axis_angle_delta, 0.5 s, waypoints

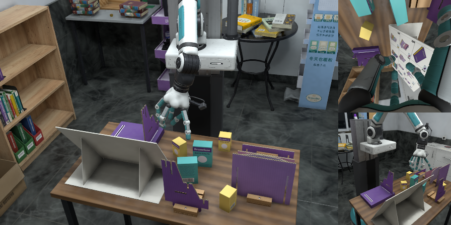R 561 -6 257, 7 -30 -95, 44 -84 30, 43, tips 0 -10 147, 110 -36 130, 23 31 147, -23 31 147, -35 -11 147. Base. Camera 1666 271 1035, -81 -21 -54, -20 98 -6

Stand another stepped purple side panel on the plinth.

position: 4.8 2.8 -1.8; rotation: -0.46 0.22 0.86 38.9; gripper: 4.3; thumb: 0.0 0.0 0.0; index: 0.1 0.0 -0.1; middle: -0.1 0.0 0.0; ring: 0.0 0.0 0.0; little: -0.1 0.0 0.0
